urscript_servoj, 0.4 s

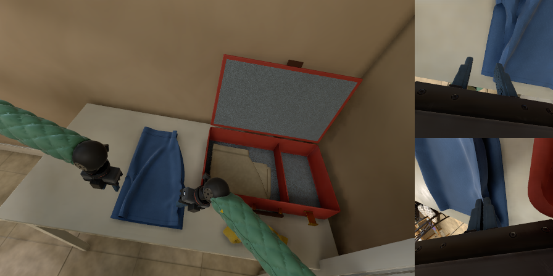R joints 67 64 -81 120 -77 61 -148, 617 -204 46, -11 57 -82, 24 -78 -58, 2. L joints 96 38 -104 128 87 -78 100, 570 57 102, 0 0 -100, 19 -98 0, 40. Torso joints 605. Base. Camera 357 -304 799, 64 10 -76, 30 -95 12
servoj([1.1773, 1.1121, -1.4171, 2.0912, -1.3439, 1.0692, -2.5898]) # right
rq_move(251) # right
servoj([1.6821, 0.6635, -1.8231, 2.2282, 1.5180, -1.3700, 1.7471]) # left
rq_move(163) # left
set_torso([0.605])
set_base([0.000, 0.000, 0.0000])

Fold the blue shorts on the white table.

servoj([1.1779, 1.1083, -1.4191, 2.0940, -1.3528, 1.0675, -2.5767]) # right
rq_move(255) # right
servoj([1.6570, 0.5926, -1.8214, 2.2015, 1.4990, -1.3640, 1.7954]) # left
set_base([0.000, 0.000, -0.0002])
